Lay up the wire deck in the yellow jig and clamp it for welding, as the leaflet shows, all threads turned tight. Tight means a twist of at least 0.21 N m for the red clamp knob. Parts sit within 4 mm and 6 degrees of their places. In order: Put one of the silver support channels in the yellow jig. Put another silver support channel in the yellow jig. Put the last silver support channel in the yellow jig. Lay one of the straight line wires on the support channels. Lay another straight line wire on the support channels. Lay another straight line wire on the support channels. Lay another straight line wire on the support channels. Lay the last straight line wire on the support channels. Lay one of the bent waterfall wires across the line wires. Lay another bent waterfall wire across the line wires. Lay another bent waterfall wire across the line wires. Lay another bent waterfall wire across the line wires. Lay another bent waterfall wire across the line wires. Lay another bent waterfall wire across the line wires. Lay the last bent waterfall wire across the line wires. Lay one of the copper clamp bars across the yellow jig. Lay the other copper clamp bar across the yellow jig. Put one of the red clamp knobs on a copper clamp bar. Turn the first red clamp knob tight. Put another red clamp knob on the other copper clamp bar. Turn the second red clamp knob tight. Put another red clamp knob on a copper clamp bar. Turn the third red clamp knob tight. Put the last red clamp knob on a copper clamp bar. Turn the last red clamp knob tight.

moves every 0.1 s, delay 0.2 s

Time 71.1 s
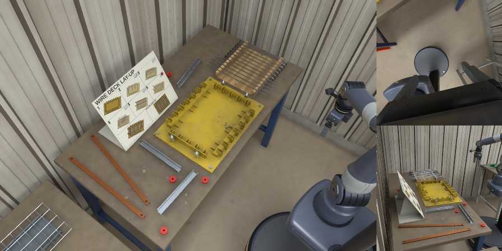C555 R648786445500600501573500569110e644689370

hold
B503499501
B510496503
B520491505
B529487507
B538484510
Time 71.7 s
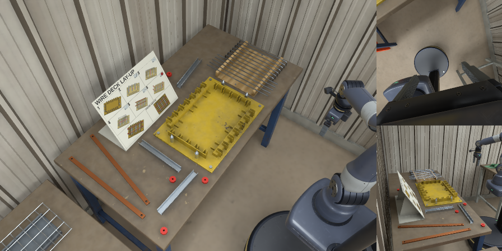C555 R646786447500600501572499569110e643689372

B545481512
B552479514
B556477515
B560475516
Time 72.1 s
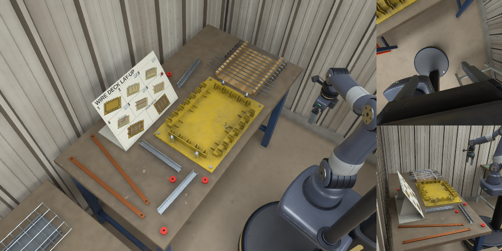C555 R636786465500600501570499571110e637689388

B561474517
B562474517
B560476516
B555477515
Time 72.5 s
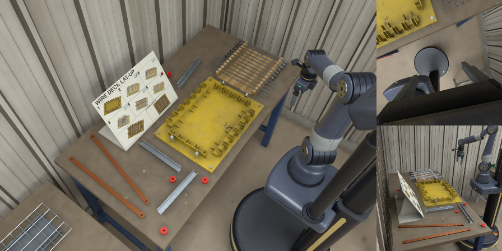C555 R621786491500600501566500575110e625689413

B551478514
B545481512
B538485510
B528488508
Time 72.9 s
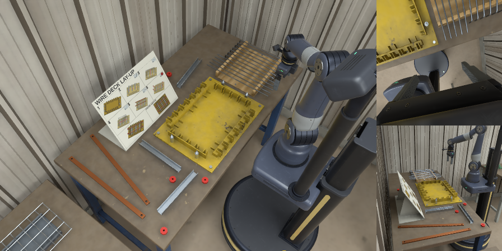C555 R605787513500600501563500578110e613689436

B519492505
B509496502
hold
hold
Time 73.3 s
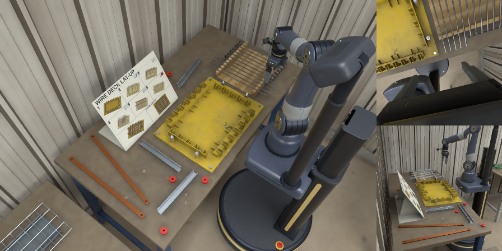C555 R598787524500600501561500579110e606689448

hold
hold
R496501496500499500500
R491502489500498500500
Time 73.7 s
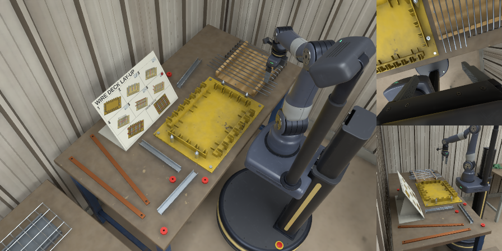C555 R598786523500600501561500579110e605689449

R483504480500496500500
R476507472500494500500
R468510462500491500500
R463511456500489500460
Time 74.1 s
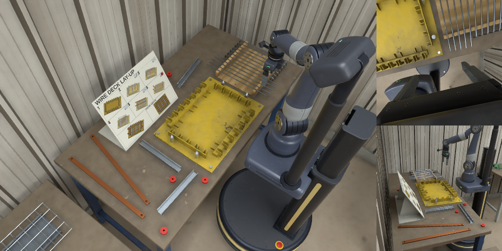C555 R592788517500600501558499582110e606689446

R461512455500487500460
R460513454499485501460
R460514454499484501460
R461513454499483500462
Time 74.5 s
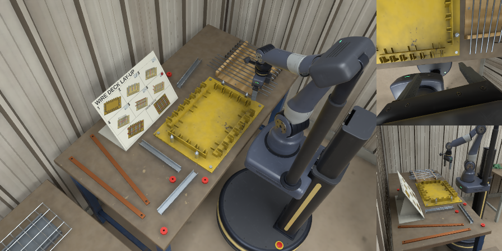C555 R575793499501600501542498591092e612690438

R460513453499482500500
R460513454499482501500
R459514453499481501500
R459513454499481501500
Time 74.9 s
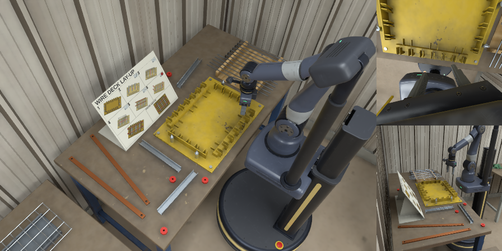C555 R558799479501600501518499598056e615690442

R459513454499480501500
R460514454499480501500
R459514453499480501500
R460513454499481500500
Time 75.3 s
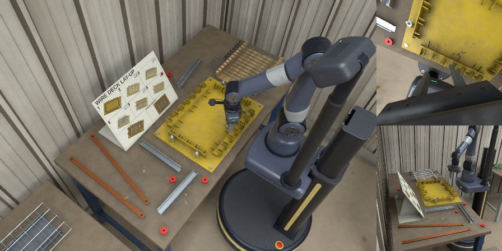C555 R540805459500600502488498599050e603689450

R460513454498481500500
R459513454498482501500
R460513455499482501500
R459514454499482501500
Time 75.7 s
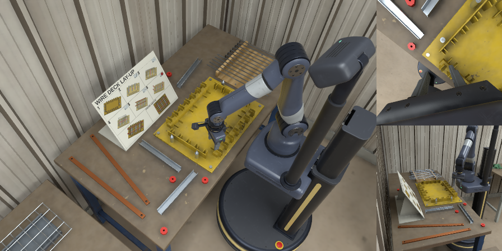C555 R522811439500600501460499592050e583692447

R459514453499484500500
R460515454499485500500
R460517455499486501500
R461519457499487501500
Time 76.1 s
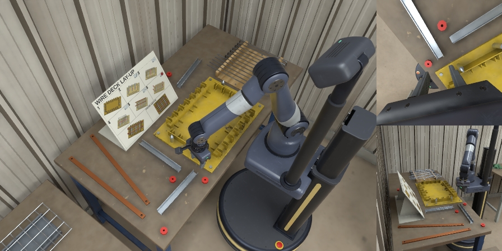C555 R504817418501600501439500579050e565700437

R467522462499490500500
R475523472499493501500
R485522483500495501500
R494518494500497501500
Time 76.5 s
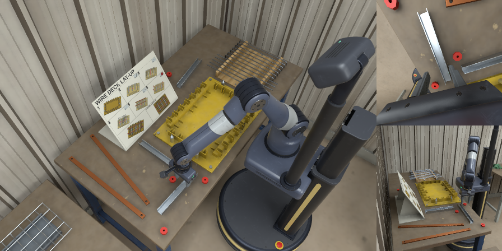C555 R488826401501600500426500567050e550712426

R498510499
R500503501
hold
hold
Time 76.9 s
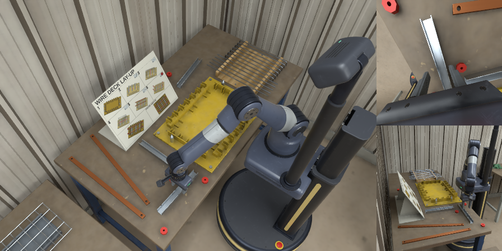C555 R485832398500600500423499564050e544719422

hold
hold
hold
R501498501
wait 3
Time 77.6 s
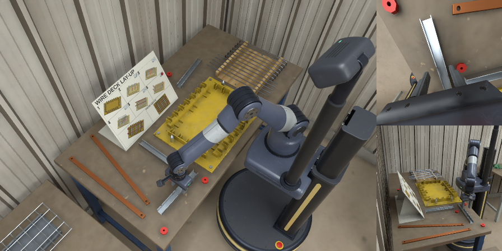C555 R485832398499600500423499564050e544718423

R501504501
R500509501
R498514501499500500500
R497517502
R499517502
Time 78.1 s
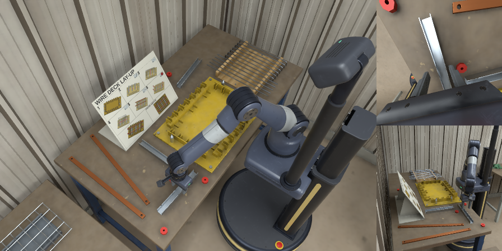C555 R485834398500600500423499564050e543719422

R500515501
R501512500
R501509500500500500460
R501505500500500500460
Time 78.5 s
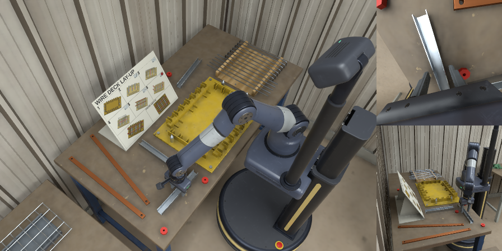C555 R484841399500600500423500564050e540724421

R501501501500500500460
R501499501500500500464
hold
hold
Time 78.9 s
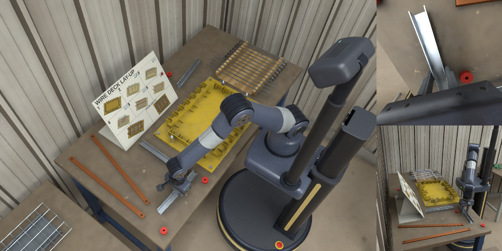C555 R484844399500600500423500564028e538725421

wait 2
R500493500
R500485501500501500500
R501473504500505501500
R504464509500510500500
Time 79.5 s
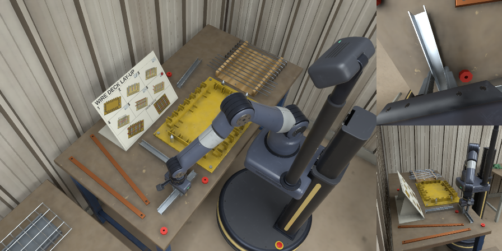C555 R484842399500600500424500564028e539725421

R507459520500516500500
R509460533500522500500
R513468544500526500500
R515479549500528500500
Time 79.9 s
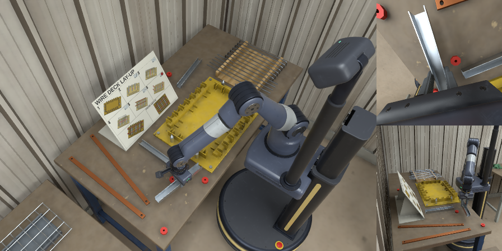C555 R486827405499600500437500578028e545716426

R515488551500529500500
R514493549501529500500
R514496550501529499500
R514498549500529500500
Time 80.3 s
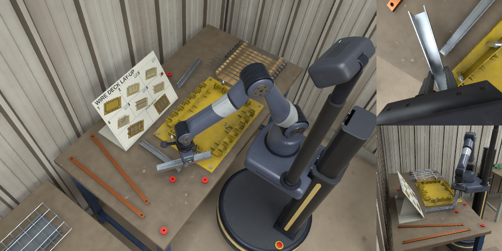C555 R492820426499600499476500597028e554706437

R515499550500529500500
R516500552501529500500
R516503555501529500500
R516508555501527500500
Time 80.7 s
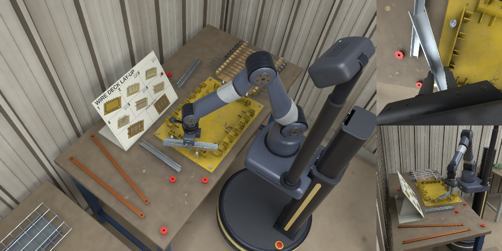C555 R499819448500600500521501598028e559702447

R514513549500522500500
R512518538500516500500
R507521523501510500500
R503519509501505500500
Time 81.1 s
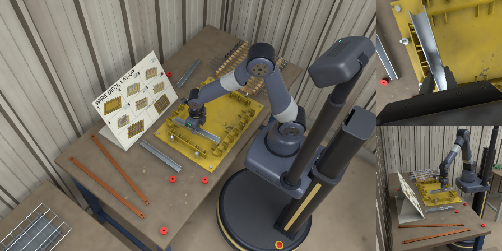C555 R506824470500600500555501583028e560702458

R502510502
R501502500
hold
hold
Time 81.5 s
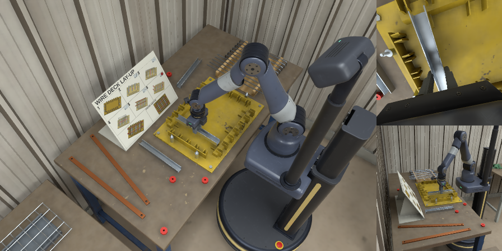C555 R507831474500600500561500579028e555705461

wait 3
R501503501
R500508501
R500511501499500500500
R500512501
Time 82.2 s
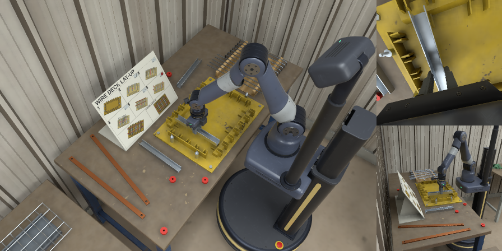C555 R507833474500600500561500579028e555706462

R501512501
R501511500
R501509500
R501507500
